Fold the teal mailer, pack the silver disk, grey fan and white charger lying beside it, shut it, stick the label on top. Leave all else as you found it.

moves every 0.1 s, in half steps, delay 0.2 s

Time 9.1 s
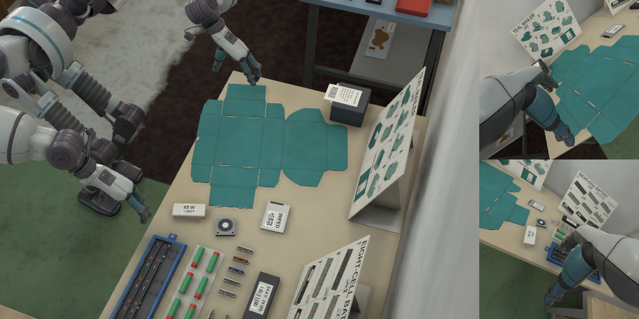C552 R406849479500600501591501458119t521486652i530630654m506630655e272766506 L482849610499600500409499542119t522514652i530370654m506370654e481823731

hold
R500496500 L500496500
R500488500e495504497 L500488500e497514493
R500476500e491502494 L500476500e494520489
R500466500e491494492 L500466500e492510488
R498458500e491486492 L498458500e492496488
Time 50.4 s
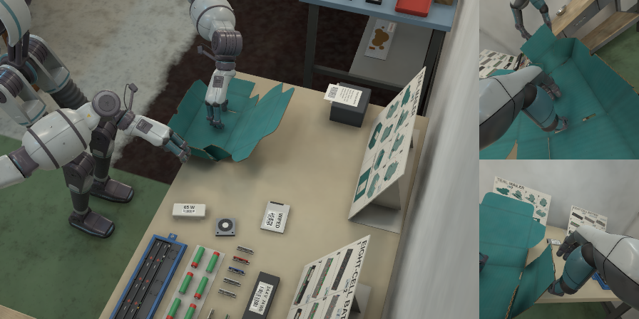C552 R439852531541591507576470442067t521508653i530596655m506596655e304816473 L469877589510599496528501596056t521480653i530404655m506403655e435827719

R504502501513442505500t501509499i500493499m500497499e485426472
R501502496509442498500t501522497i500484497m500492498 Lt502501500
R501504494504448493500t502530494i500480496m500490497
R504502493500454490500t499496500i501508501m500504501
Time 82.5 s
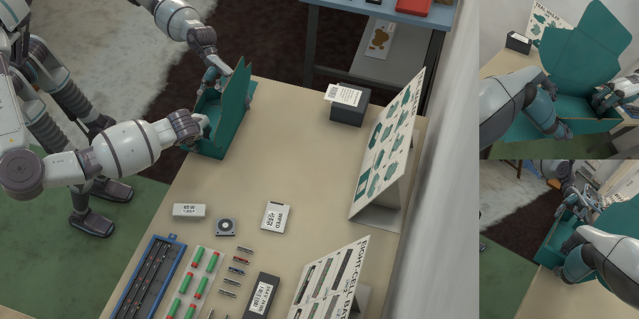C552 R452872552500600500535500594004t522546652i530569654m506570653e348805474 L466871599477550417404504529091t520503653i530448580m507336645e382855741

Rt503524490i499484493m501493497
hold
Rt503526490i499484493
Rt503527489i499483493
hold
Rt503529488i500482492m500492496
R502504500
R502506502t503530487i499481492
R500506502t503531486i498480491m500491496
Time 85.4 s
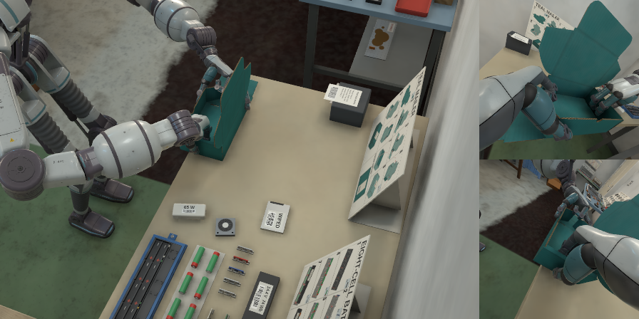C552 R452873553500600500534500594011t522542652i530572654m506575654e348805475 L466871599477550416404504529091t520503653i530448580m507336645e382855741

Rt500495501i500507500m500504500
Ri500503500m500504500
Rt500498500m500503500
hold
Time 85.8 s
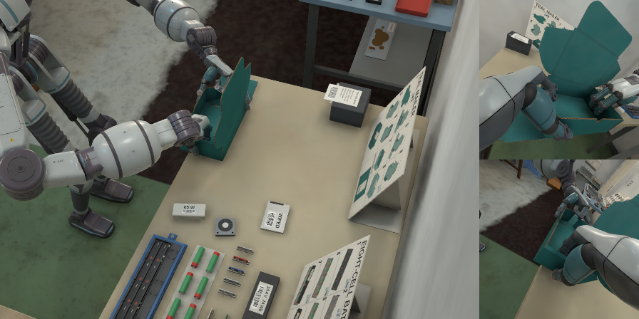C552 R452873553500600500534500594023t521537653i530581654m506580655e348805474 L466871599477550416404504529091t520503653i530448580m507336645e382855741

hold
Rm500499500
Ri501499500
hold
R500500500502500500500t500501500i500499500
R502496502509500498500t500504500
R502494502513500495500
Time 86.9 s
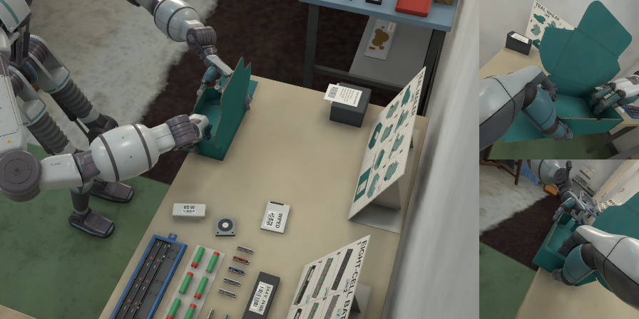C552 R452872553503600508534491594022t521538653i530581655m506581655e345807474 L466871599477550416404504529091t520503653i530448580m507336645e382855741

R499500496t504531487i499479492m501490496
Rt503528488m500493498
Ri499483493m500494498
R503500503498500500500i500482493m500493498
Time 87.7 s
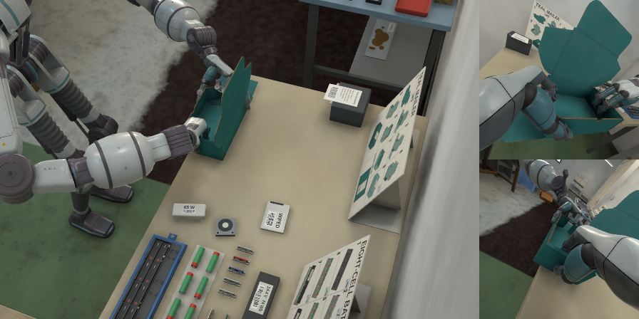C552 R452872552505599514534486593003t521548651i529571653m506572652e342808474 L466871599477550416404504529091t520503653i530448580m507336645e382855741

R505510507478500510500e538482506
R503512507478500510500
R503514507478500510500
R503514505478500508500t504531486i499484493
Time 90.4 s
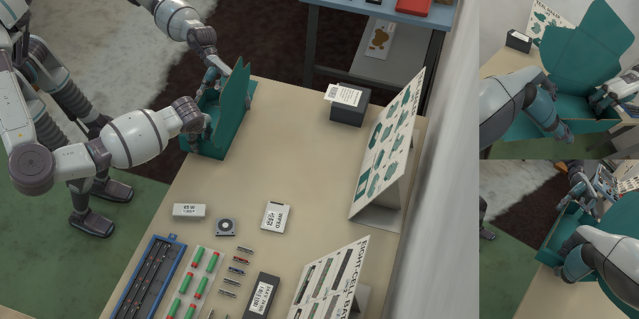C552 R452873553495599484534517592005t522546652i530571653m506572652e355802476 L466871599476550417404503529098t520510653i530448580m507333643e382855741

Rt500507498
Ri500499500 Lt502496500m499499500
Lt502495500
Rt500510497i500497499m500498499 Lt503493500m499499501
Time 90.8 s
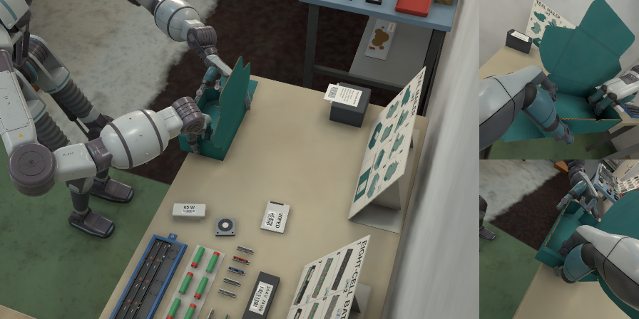C552 R452874553495599484534517592006t521545652i530571654m506572653e356802476 L466871599476550417404503529099t520510653i530448580m507333643e382855741

R498506502501498488500t502521492i499490496m500495497 Lt503493500
R494506501501496474500t504532485i499483492m501491495 Lt501500500m500503503
R490504500501496465500 Lt499505500m500506504
R490504500502496464500t504531486i500482493m501490495
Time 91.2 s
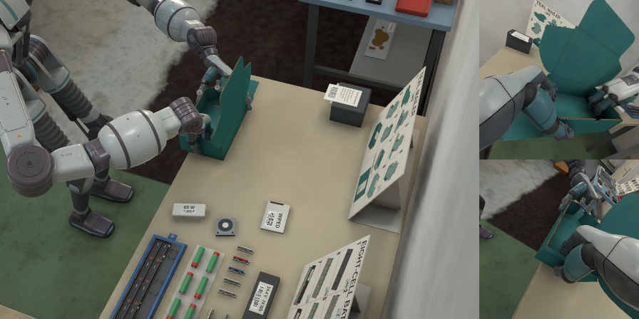C552 R452874553501599484534515593004t521547652i529571653m506572652e354803476 L466871599476550417404503529093t523503653i530448580m506330643e382855740

R492504500502496464500m500489495 Lt497505500m501502500
R492506500502494464500 L501500504m502500498
R492506500504494464500 L516492530t497499500m503499497
R492506500503496468500e447500489 L531482556504500499500t498494501m503501498
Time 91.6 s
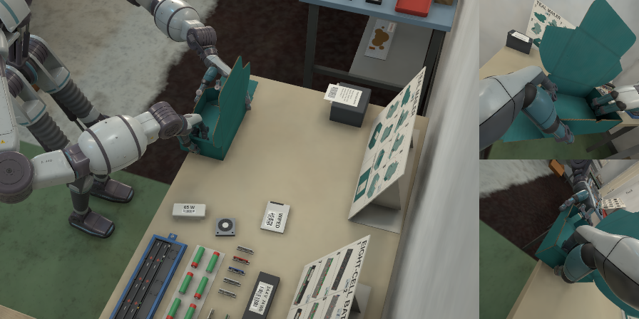C552 R452874553526595486534505594003t521547652i530570653m506571652e341804472 L466871599477550417404503529101t521511652i530448580m506332643e382855740

R496504501500498480500e469498493 L527480557514498491500t500494501m500501500
L514486542521496486500t502498501m498500502
L505492534526494483500
L501488533528494482500t502501500m498500501
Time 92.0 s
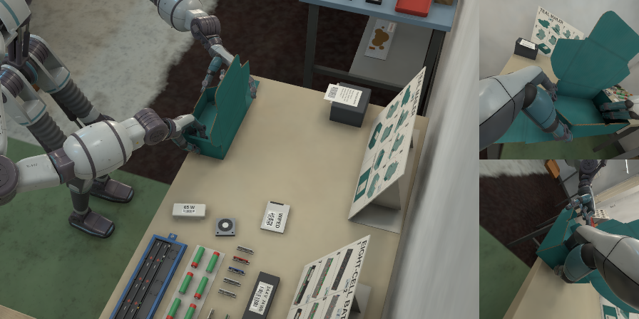C552 R451874553543589488532497595003t520548651i530571653m506571652e332804470 L471868609480556420404505528095t519506653i530448580m509333641e384849747

L497488534528494482500
L493490533528494482500m499500500
L493490533528494482500
L491490531526494483500
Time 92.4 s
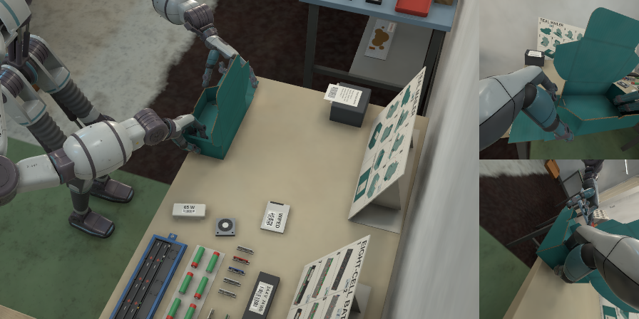C552 R451874553543589488532497595003t520548651i530571653m506571653e331804470 L471866617492573432404513525096t521507653i530448580m506332643e381848750

Rt506530487m501488494 L493490531526494483500
L493490531526494483500
L496494520517496489500
L499498506507500497500
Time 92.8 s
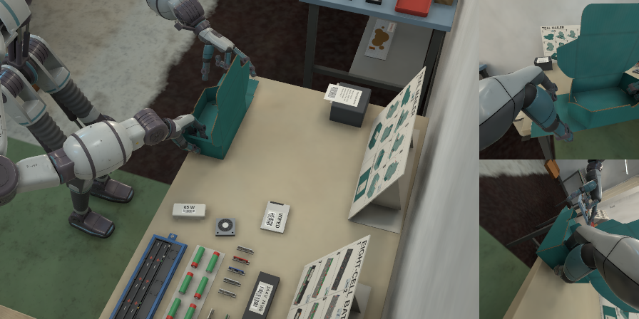C552 R451874553544589488532497595003t520548652i530571653m506571652e331804470 L470864625505585448405521524096t521507653i530448580m506332643e378848752

hold
hold
hold
hold
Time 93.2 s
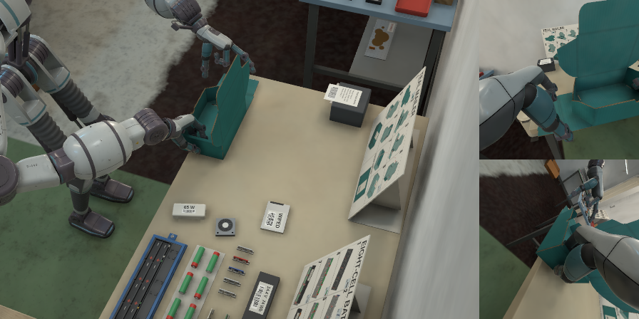C552 R451874553543589488532497595003t521548652i530571654m507571652e331804470 L470864626508587452406522525096t521507653i530448580m506332643e378847753

L498500500
L496498501
hold
Rt507530487i499483493m500487493
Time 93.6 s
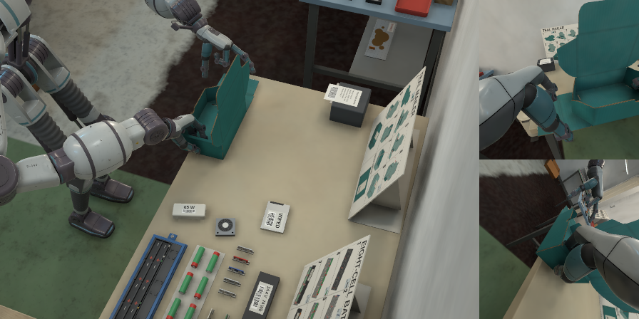C552 R451874553543589488532497595003t521548652i530571654m507571652e331804470 L470864626508587452406522525096t521507653i530448580m506332643e378847753

hold
hold
L500478498503514495500t500498500i499506522m500540512
L498454498507528487500t500495500i500490558m500544512
L499444496507536485500t500492500i500453570m500537507
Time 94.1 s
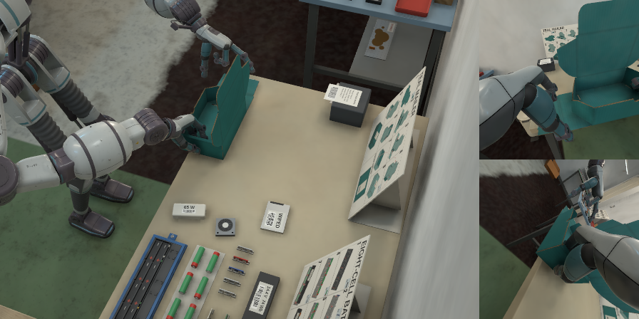C552 R451874553543589488532497595003t521548652i530571653m506571652e331804470 L470863627508587452406522525096t521507653i530448580m506332643e378847753

L499446494507536487500t500490500m500516501
L498446489507536487500t500489500m500510500
L498448481507536487500t500490500m500509500
L498454471507538487500t500490500m500510500
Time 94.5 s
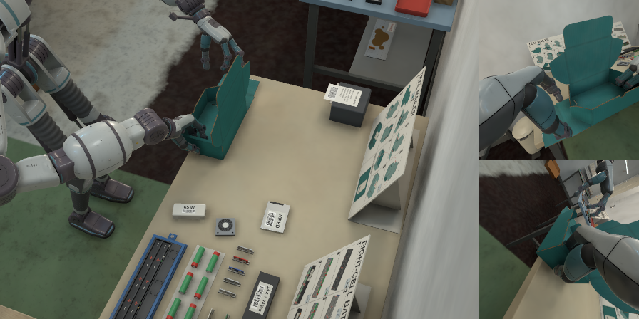C552 R451874553543589488532497595003t521548652i530571653m506571652e331804470 L469853626506589456416529547082t521498654i530413653m506379655e389833762

L498462461507538487500t500489500m500510500
L498472453507536487500t500491500m500510500
L497482448507536487500t500497500m500511500
Rm501487492 L498490444507536485500t500498500m500505500
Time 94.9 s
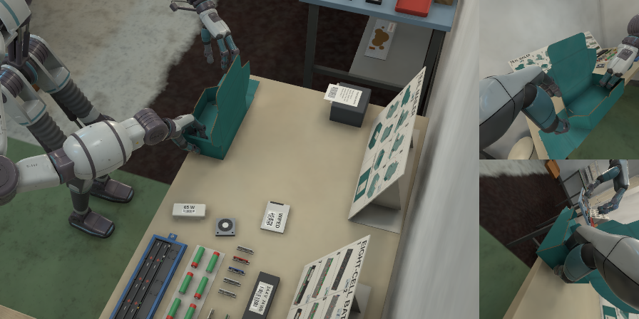C552 R451874553543589488532497595003t521548652i530571653m506571652e332804470 L469844620504591460435533569067t521485654i530404655m506391655e402822763

L498496444507536485500m500505500
L498500444507536487500i500502499m500501499
L498502444507536487500t500492499i500506499m500504499
L498502442507536487500t500499500i500499500m500503500
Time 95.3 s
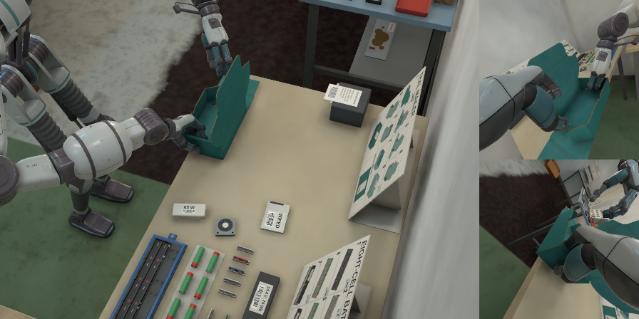C552 R451874553543589488532497595003t521548652i530571653m507571652e332804470 L468842609504593464459534585058t521481654i530404655m506400655e414821754

L499502445507536487500t500501500
L498504444507534487500
L497504446507534487500
L497506446507536487500
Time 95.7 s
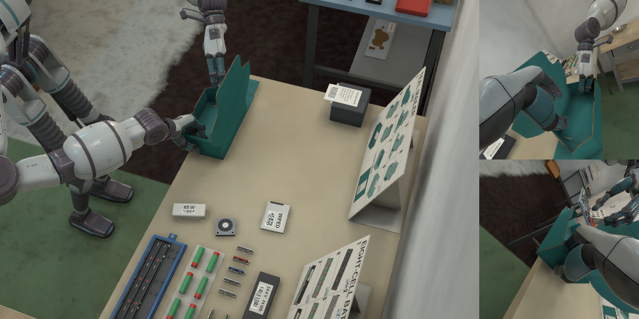C552 R451874553543589488532497595003t521548652i530571653m507571652e332804470 L467842597504595468487532594053t521478653i530405654m506404655e424823742

Rt508530487m500486492 L498506444507536485500
L496508444509534486500
L496510444509532488500
L496514442506526491500
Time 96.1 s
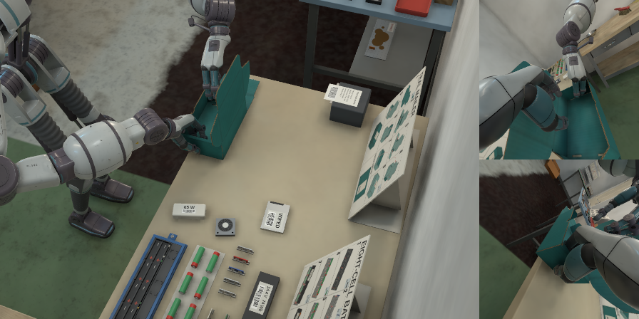C552 R451874553543589488532497595003t521548652i530571653m507571652e332804470 L467844586507596472516527595055t521480653i530404655m506404655e433824728

R498504500500500498500 L495520438503516495500
L494528433
L494534433500502498500
L494546443
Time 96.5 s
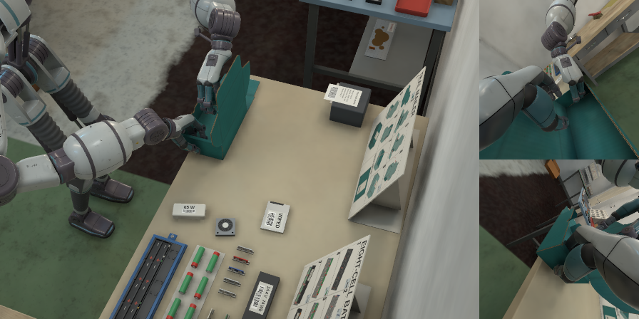C552 R451874553544589488532497595003t521548652i530571653m507571652e331804470 L466847573508596475535521591055t521480653i530404655m506404655e439825713

L495552456
L495538476
hold
Ri499484494m500485491 L502498500
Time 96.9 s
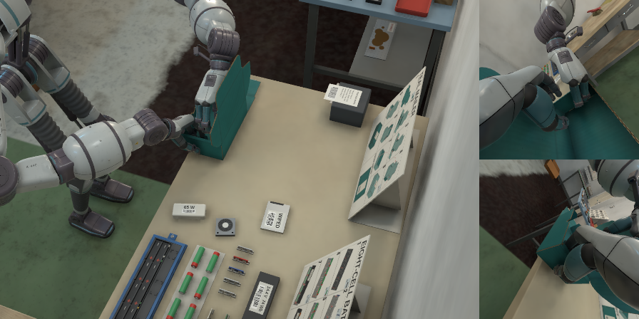C552 R451874553544589488532497595003t521548652i530571653m507571652e331804470 L464856561508596475537520591055t521480653i530404655m506404655e439830701

hold
hold
hold
L499506494500500502500
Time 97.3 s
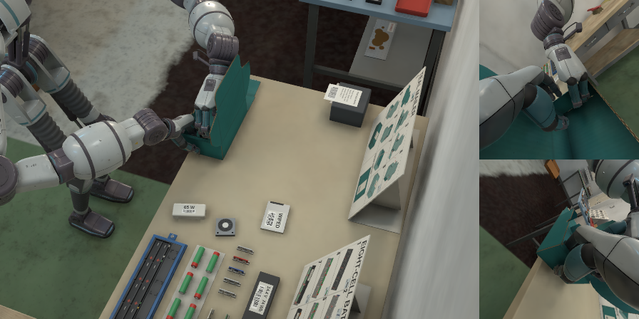C552 R451874553544589488532497595003t521548652i529571654m506571652e331804469 L464858560509596475536520591055t521480653i530404655m506404655e439830701

L499512487501500504500
L498514489
L501514496
L500514500
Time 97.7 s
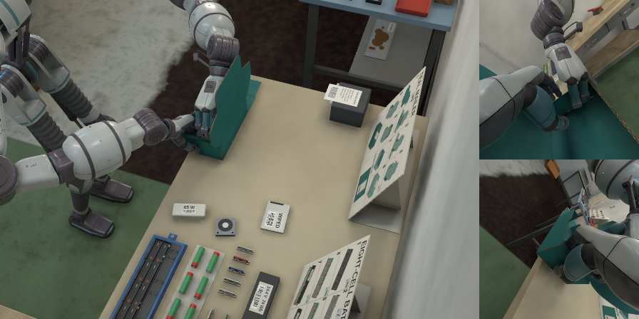C552 R451874553544589488532497595003t521548652i529571654m506571652e331804469 L464859558507597475536521591055t521480653i530404655m506404655e439831699

L500516500
L500518500
L500522502
L500522502
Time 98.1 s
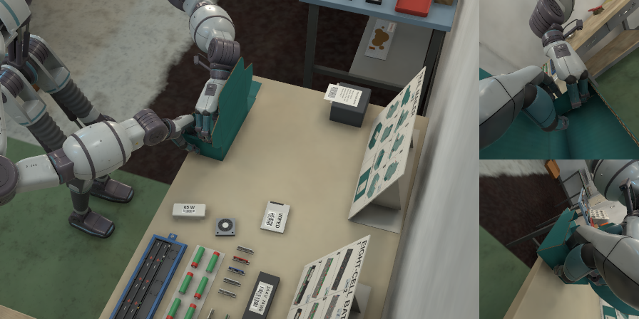C552 R451874553544589488532497595003t521548652i529571654m506571652e331804470 L464861558507596475536521591055t521480653i530404654m506404655e438832699

hold
Li500501501m500502500
hold
hold
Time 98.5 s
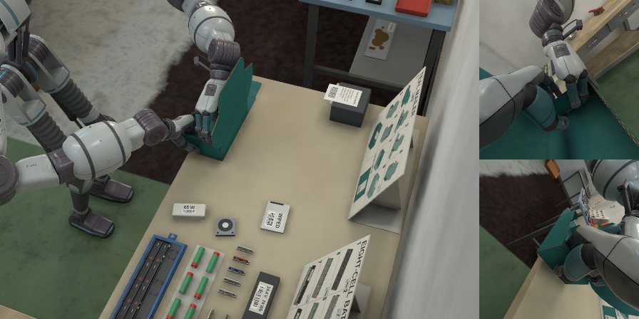C552 R451874553544589488532497595003t521548652i529571654m506571652e331804470 L464861558507596473536523590056t521480653i530404654m506403654e437833699

Rt507523491i500488496m501488493
Rt506517494i500492497m500492495 Li501502500m500503500
Rt506513496i500494498m500494497 L502522502
Rt505511497i500495499m500495498 L502524502
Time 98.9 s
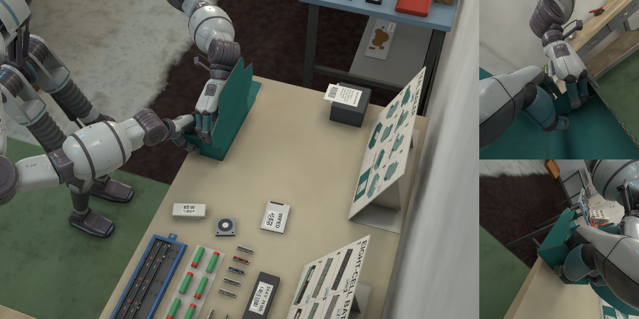C552 R451874553544589488532497595003t521548652i529571654m506571652e331804470 L464861558507596473536523590056t521480653i529403655m505403654e437833699

Rt505509498m501496499 L502526502m501503500
Rt504508498i500496499m500497499 L502528502
Rt503507498m500497499 L502530502i502502501
Rm500498499 L501532504m501504501
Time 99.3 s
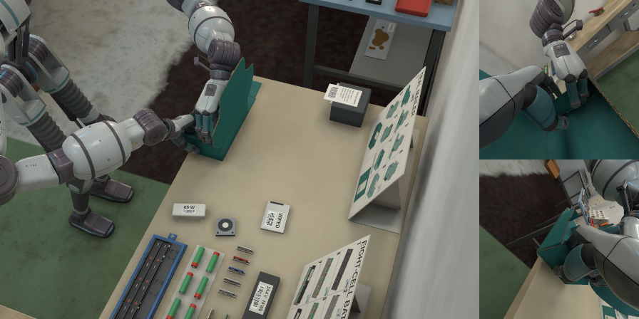C552 R451874553544589488532497595005t522547652i529572654m506572653e331804470 L464861558507596472536524590056t521480653i529404654m505403654e437833699

Rt503506498i500497499 Li501503500
L502532502i501503500
R502502498t502507498i500495499m500496499
hold
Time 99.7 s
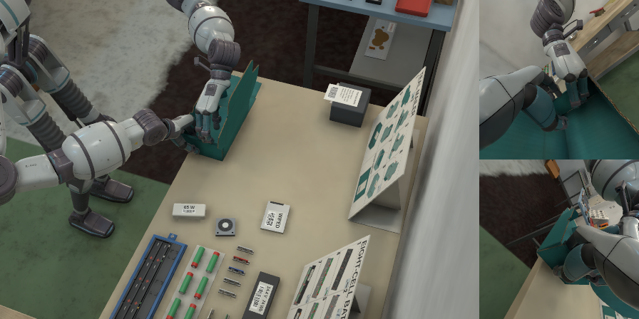C552 R451874553544589488532497595005t522546653i529572654m506572653e331805470 L464862558507596471536525590056t521480653i530403655m506403654e437833700

Rm500497499 Lm501505501
Ri500496498 Li501503500
Rt502507498
L502534502
L501536504
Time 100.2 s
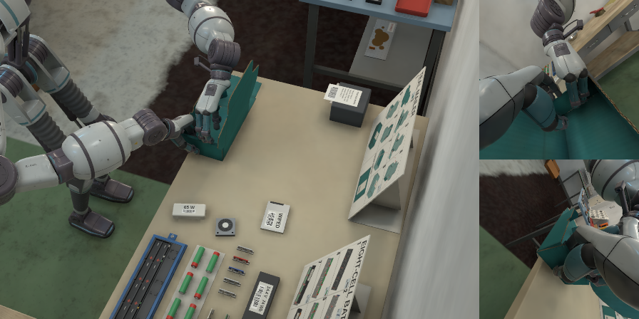C552 R451874553544589488532497595005t522546653i529572654m506572653e331805470 L464862558507595471536525590056t521480653i530404655m506403654e437833700

L501540504i500503500m500505501
L501542504
L501544504m500506501
L503546505
hold
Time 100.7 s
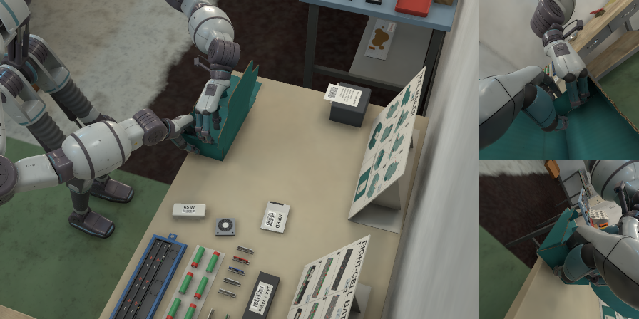C552 R451874553544589488532497595005t522546652i529572654m506572653e331805470 L464862558507595470536526590055t521480653i530404654m506403654e436834700

hold
hold
Rt501503499i500498499m500498499 L501540504i501504501
Rt501500500i500500501m500499500 L502536502m501507502
Rt500499500i500501500m500501500 L502532502
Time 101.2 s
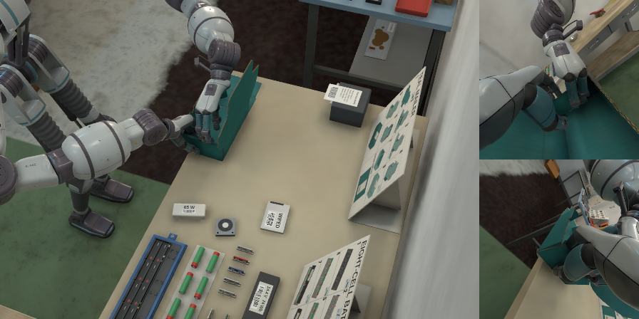C552 R451874553544589488532497595005t522546652i529572654m505572653e331805470 L464862558507595469536526590056t521480653i530404654m506403654e436834700

Rm500501500 L502528500i501504500
Rt500499500i500501500m500501500
Rt500499500i500501500m500502500 L502530502i500504499m501506500
Rt500496500i500504500m500504500 Li500503499
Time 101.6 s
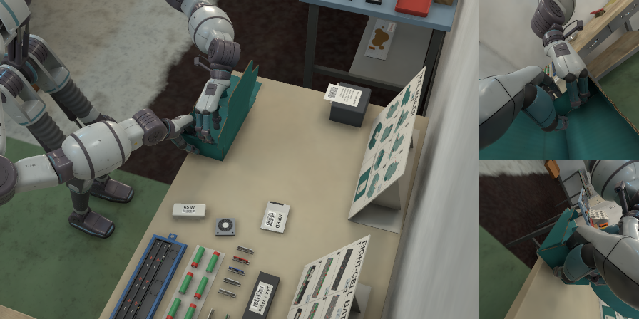C552 R451874553544589488532497595008t521545653i529574655m505573654e331805470 L464861558507595470536525590055t521480653i530404655m506404655e437834700

Ri500504499
Rm500502500
Rt500497500i500501500
hold
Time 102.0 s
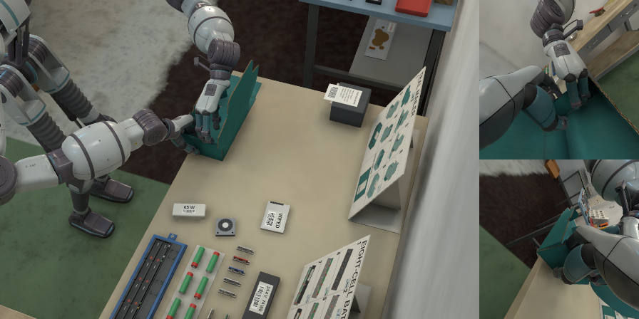C552 R451874553544589488532497595015t521542653i529577654m505577654e331805469 L464861557507595471536525590054t521480653i530405655m506405655e437833700

Rm500501501 Li500502500
R504504499t500499501
Lm500505500
R504504499t500499500
